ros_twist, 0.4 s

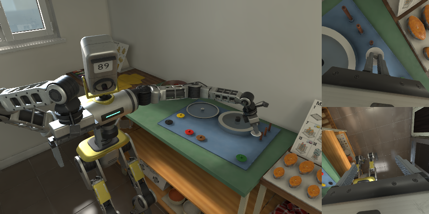R 386 -254 1202, 0 0 -100, 0 -100 0, 110. L 510 639 910, 28 26 -93, 69 -73 0, 13. Base. Camera 945 -394 1641, -67 55 -49, 65 76 -4

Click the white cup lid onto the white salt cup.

right_twist: {linear: {x: 0.000, y: 0.000, z: 0.000}, angular: {x: 0.00, y: 0.00, z: 0.00}}
right_gripper: {position: 0.110}
left_twist: {linear: {x: -0.190, y: 0.130, z: 0.066}, angular: {x: 0.00, y: 0.00, z: 0.37}}
left_gripper: {position: 0.007}
cmd_vel: {linear: {x: 0.000, y: 0.000}, angular: {z: 0.000}}
